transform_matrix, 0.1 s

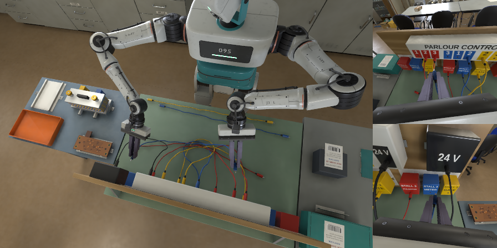R 581 -347 145, 70 -11 -70, -14 -99 1, 13. L 535 127 266, 68 17 -71, 24 -97 -1, 13. Base. Camera 697 63 1096, -32 -19 -93, -25 96 -11
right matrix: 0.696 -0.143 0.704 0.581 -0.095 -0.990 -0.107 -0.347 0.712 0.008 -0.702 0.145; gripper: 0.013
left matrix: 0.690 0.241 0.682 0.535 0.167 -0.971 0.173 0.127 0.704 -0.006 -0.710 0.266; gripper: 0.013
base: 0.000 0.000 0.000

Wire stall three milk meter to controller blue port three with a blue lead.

right matrix: 0.706 -0.021 0.708 0.601 -0.014 -1.000 -0.016 -0.343 0.708 0.001 -0.706 0.109; gripper: 0.000
left matrix: 0.705 0.095 0.703 0.571 0.069 -0.995 0.065 0.101 0.706 0.003 -0.708 0.253; gripper: 0.000
